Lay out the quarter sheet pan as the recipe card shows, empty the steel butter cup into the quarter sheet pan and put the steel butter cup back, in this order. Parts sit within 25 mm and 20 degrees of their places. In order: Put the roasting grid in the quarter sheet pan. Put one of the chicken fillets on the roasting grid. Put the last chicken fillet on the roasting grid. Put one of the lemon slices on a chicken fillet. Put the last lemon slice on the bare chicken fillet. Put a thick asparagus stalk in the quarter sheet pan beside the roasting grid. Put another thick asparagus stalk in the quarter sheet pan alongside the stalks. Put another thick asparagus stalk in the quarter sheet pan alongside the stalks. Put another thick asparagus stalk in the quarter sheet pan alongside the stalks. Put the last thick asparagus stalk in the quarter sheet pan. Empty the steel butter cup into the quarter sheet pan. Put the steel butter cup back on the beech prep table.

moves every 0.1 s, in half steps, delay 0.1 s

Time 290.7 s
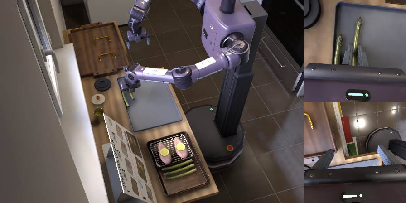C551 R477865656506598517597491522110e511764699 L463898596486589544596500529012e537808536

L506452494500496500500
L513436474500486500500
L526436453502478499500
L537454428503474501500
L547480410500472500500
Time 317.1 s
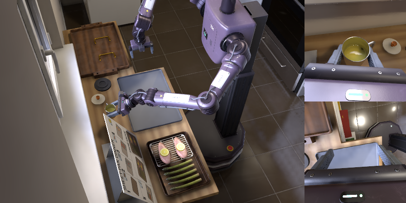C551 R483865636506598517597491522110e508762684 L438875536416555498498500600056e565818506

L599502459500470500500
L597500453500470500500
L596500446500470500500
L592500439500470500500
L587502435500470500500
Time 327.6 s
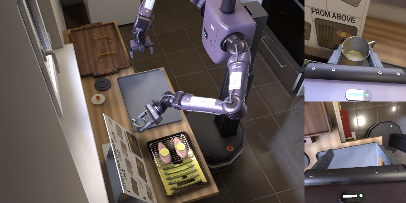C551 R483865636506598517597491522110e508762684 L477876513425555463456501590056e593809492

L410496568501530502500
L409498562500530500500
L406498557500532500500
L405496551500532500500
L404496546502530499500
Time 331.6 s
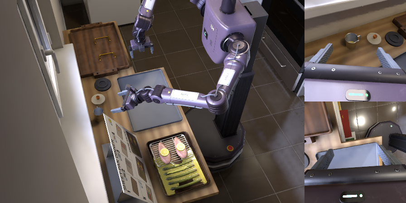C551 R483865636506598517597491522110e508762684 L449863541418555519523500597110e573806497

hold
hold
hold
hold
hold
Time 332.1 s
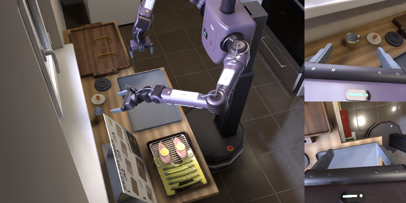C551 R483865636506598517597491522110e508762684 L449863541419555519523500597110e573806497

hold
hold
hold
hold
hold
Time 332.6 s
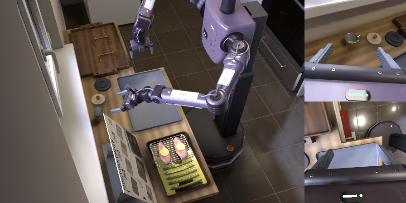C551 R483865636506598517597491522110e508762684 L449863541419555519523500597110e573806497

hold
hold
hold
hold
hold
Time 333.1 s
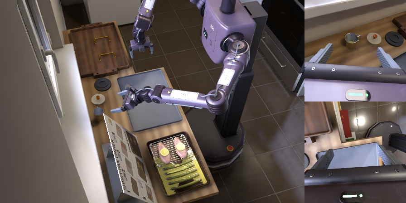C551 R483865636506598517597491522110e508762684 L449863541419555519523500597110e573806497

hold
hold
hold
hold
hold
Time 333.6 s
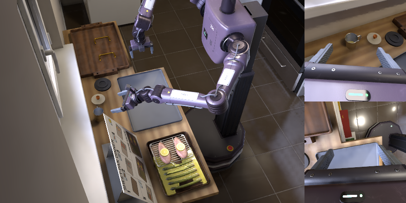C551 R483865636506598517597491522110e508762684 L449863541419555519523500597110e573806497

done
